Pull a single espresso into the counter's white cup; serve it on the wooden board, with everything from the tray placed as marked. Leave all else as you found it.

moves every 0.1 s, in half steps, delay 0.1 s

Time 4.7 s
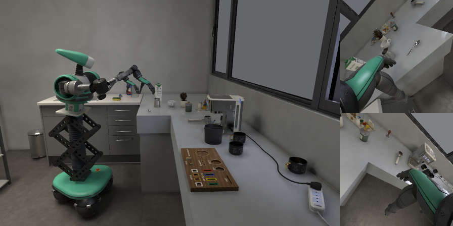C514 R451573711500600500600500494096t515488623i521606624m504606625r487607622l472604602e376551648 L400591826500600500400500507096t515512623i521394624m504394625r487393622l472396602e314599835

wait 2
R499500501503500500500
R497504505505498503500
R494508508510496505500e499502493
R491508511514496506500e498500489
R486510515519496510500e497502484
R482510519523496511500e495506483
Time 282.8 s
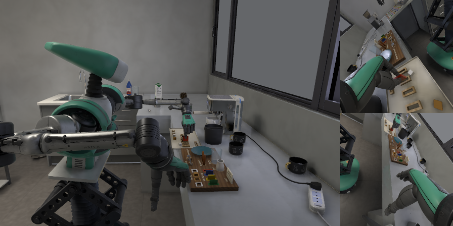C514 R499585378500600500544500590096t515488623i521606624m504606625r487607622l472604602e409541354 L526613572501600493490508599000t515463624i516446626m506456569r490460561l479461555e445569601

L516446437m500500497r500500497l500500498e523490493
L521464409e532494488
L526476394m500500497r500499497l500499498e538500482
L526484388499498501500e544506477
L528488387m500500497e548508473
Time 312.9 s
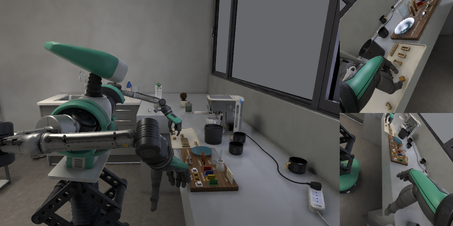C514 R499585378500600500544500590096t515488623i521606624m504606625r487607622l472604602e409541353 L510622593502600499413502550013t515473624i515433625m506456574r490460566l479461560e409553606

L500522500
L500514500
hold
hold
hold
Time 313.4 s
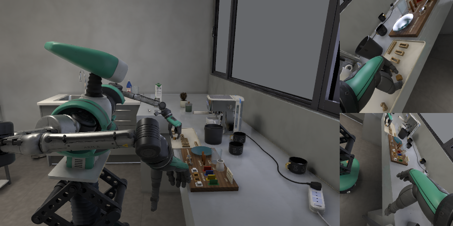C514 R499585378500600500544500590096t515488623i521606624m504606625r487607622l472604602e409541353 L510626593502600499413502550013t515473624i515433625m506456574r490460566l479461560e410553606

Lt500497500i500503500
hold
Li500503500
Lt500497500i500503500
Li500503500
Lt500497500i500503500
Li500504500
Lt500497500i500504500
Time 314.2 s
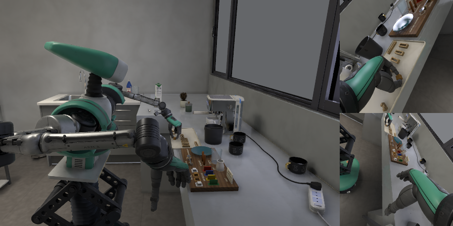C514 R499585378500600500544500590096t515488623i521606624m504606625r487607622l472604602e409541353 L510626593502600499413502550005t515468624i516439625m506456574r490460566l479461560e410553606

Lt500502500i499500500
Lt500497499i500503499m500500499r500499499l500500499
Lt500494498i501506498m500500497r500500497l500500497
Ll501500497
L500490500m500500497r500500497
L500470500m500500497r500500497l501499498
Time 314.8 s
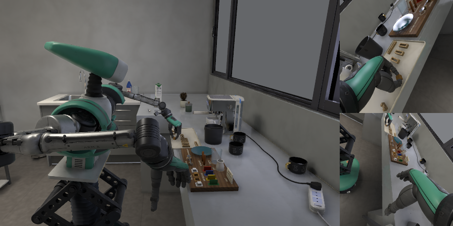C514 R499585378500600500544500590096t515488623i521606624m504606625r487607622l472604602e409541353 L510626593502600499413502550004t515467624i516440625m506456572r491460563l479461557e410553606

L502454487500498500500m500500497l500500498
L506448468500496500500m500500497r500500497l500500498
L510458440500492500500m500500497l500500498
L515472417500490500500
L519486398500488500500m500500497r499499499l500499498
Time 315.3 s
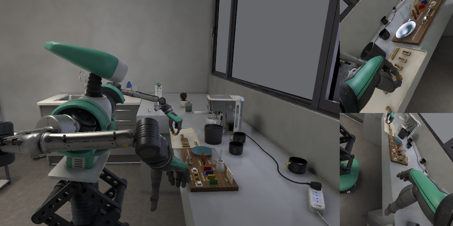C514 R499585378500600500544500590096t515488623i521606624m504606625r487607622l472604602e409541353 L511616587502600500412502547004t515467624i516440625m506456568r491460560l479460554e408552606

L520494391499486501500
L520496388499486501500
L520496388500484500500t501494499r500499499l500499499
L522496387499484499500
L522496387499484499500
